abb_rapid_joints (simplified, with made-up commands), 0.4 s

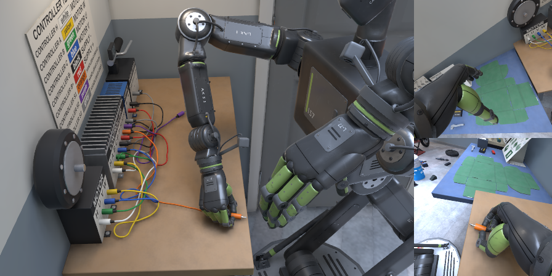R joints 107 16 -136 111 -31 4 158, 334 54 856, -38 20 -90, 46 89 0, 2, tips 18 34 106, 18 57 107, 6 43 72, -10 41 64, -21 39 58. L joints 22 120 19 117 117 -79 33, 330 335 1232, 0 0 -100, -100 0 0, 96, tips 15 12 123, 21 -106 124, 4 -106 125, -13 -107 122, -28 -104 102. Torso joints 396. Base. Camera 548 653 1634, -19 -76 -63, -97 26 -2
T_ROB_R: MoveAbsJ [106.9,16.2,-136.5,111.1,-30.7,4.2,157.7], v10, fine, tool0;
T_ROB_R: g_MoveTo 1.6;
T_ROB_R: Set_thumb [17.5,33.7,105.5];
T_ROB_R: Set_index [18.5,57.3,107.2];
T_ROB_R: Set_middle [6.4,43.3,71.9];
T_ROB_R: Set_ring [-9.7,40.8,64.1];
T_ROB_R: Set_little [-20.9,39.3,57.6];
T_ROB_L: MoveAbsJ [22.5,120.0,18.9,116.8,117.2,-79.2,33.1], v10, fine, tool0;
T_ROB_L: g_MoveTo 96.0;
T_ROB_L: Set_thumb [15.0,12.0,123.1];
T_ROB_L: Set_index [21.1,-105.7,124.2];
T_ROB_L: Set_middle [4.0,-106.2,125.3];
T_ROB_L: Set_ring [-12.5,-106.9,121.5];
T_ROB_L: Set_little [-28.2,-104.4,102.2];
Set_torso [395.6];
Set_base [0.0,0.0,0.0];

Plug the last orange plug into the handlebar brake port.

T_ROB_R: MoveAbsJ [110.7,20.5,-135.1,113.0,-30.3,10.8,156.0], v100, fine, tool0;
T_ROB_R: g_MoveTo 0.1;
T_ROB_R: Set_thumb [18.7,40.4,102.4];
T_ROB_R: Set_index [19.5,50.8,103.7];
T_ROB_R: Set_middle [6.5,43.3,67.2];
T_ROB_R: Set_ring [-9.7,40.7,59.7];
T_ROB_R: Set_little [-20.4,39.3,54.9];
T_ROB_L: Set_thumb [15.0,11.9,123.1];
Set_base [0.1,0.0,0.0];
